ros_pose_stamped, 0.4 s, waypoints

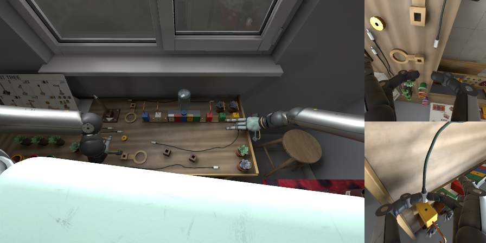R 524 -268 808, 15 55 -82, -8 84 54, 6, tips 0 -14 128, 23 74 146, 0 10 131, -23 83 144. L 249 420 875, 2 37 -93, -99 -11 -7, 21, tips 0 20 129, 23 -103 129, 0 -18 130, -23 -103 129. Base. Camera 120 8 1555, 48 6 -88, 12 -99 0
right_pose: {position: {x: 0.5240, y: -0.2680, z: 0.8077}, orientation: {x: -0.015, y: 0.954, z: 0.287, w: 0.082}}
right_gripper: {position: 0.0058}
right_thumb: {thumb_x: 0.0000, thumb_y: -0.0139, thumb_z: 0.1284}
right_index: {index_x: 0.0230, index_y: 0.0745, index_z: 0.1461}
right_middle: {middle_x: 0.0000, middle_y: 0.0096, middle_z: 0.1305}
right_ring: {ring_x: -0.0230, ring_y: 0.0831, ring_z: 0.1437}
left_pose: {position: {x: 0.2493, y: 0.4199, z: 0.8746}, orientation: {x: -0.736, y: 0.650, z: 0.118, w: 0.150}}
left_gripper: {position: 0.0208}
left_thumb: {thumb_x: 0.0000, thumb_y: 0.0202, thumb_z: 0.1291}
left_index: {index_x: 0.0230, index_y: -0.1028, index_z: 0.1287}
left_middle: {middle_x: 0.0000, middle_y: -0.0183, middle_z: 0.1305}
left_ring: {ring_x: -0.0230, ring_y: -0.1025, ring_z: 0.1289}
base: {forward: 0.0000, left: 0.0000, turn_left: 0.000}

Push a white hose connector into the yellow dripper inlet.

right_pose: {position: {x: 0.5391, y: -0.2662, z: 0.7996}, orientation: {x: -0.020, y: 0.954, z: 0.288, w: 0.080}}
right_gripper: {position: 0.0000}
right_thumb: {thumb_x: 0.0000, thumb_y: -0.0045, thumb_z: 0.1230}
right_index: {index_x: 0.0230, index_y: 0.0763, index_z: 0.1453}
right_middle: {middle_x: 0.0000, middle_y: -0.0054, middle_z: 0.1213}
right_ring: {ring_x: -0.0230, ring_y: 0.0877, ring_z: 0.1407}
left_pose: {position: {x: 0.2487, y: 0.4201, z: 0.8746}, orientation: {x: -0.736, y: 0.650, z: 0.118, w: 0.150}}
left_gripper: {position: 0.0204}
left_thumb: {thumb_x: 0.0000, thumb_y: 0.0199, thumb_z: 0.1290}
left_index: {index_x: 0.0230, index_y: -0.1021, index_z: 0.1286}
left_middle: {middle_x: 0.0000, middle_y: -0.0178, middle_z: 0.1308}
left_ring: {ring_x: -0.0230, ring_y: -0.1027, ring_z: 0.1287}
base: {forward: 0.0000, left: 0.0001, turn_left: 0.000}
